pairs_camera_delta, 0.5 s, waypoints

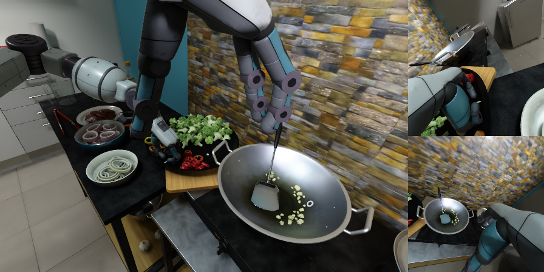R 3 -21 232, -3 82 57, 97 -10 21, 119, tips 21 -14 152, 30 130 154, 6 130 155. L -142 93 799, -3 83 56, -86 -30 41, 3, tips 24 -41 133, 27 -75 135, 9 -54 93. Camera 563, 3 -82 -57

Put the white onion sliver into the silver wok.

R: position x=+0 y=+0 z=+0 | L: position x=+0 y=+9 z=+6 thumb thumb_x=+0 thumb_y=+1 thumb_z=+0 index index_x=+0 index_y=+0 index_z=+0 middle middle_x=+0 middle_y=+0 middle_z=+0
